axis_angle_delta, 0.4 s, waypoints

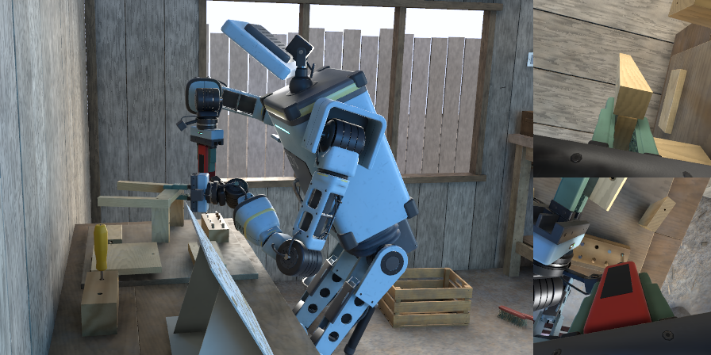R 373 -114 1013, 1 -1 -100, 49 -87 1, 42. L 498 -42 954, 96 -28 0, 0 1 -100, 15. Base. Camera 625 1868 1405, -21 -95 -21, -98 21 2

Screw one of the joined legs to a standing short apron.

right position: 0.0 -0.1 0.2; rotation: 0.88 0.47 0.05 0.1; gripper: 3.0
left position: 0.0 0.0 0.0; rotation: 0.48 -0.88 0.01 0.2; gripper: 0.0
base: 0.0 0.0 0.0
